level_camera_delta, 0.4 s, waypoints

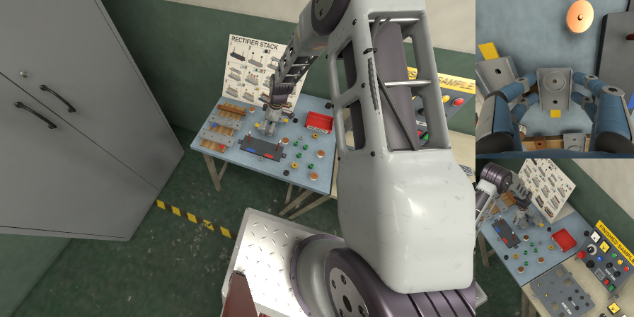R 163 652 537, 0 100 0, -42 1 -91, 56, tips 18 -36 146, 18 36 146, -18 36 146, -18 -36 146. Camera 1501, 0 88 48, 100 0 0

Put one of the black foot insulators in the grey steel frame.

R500403500500501500510t500495500i500505500m500504500r500495500
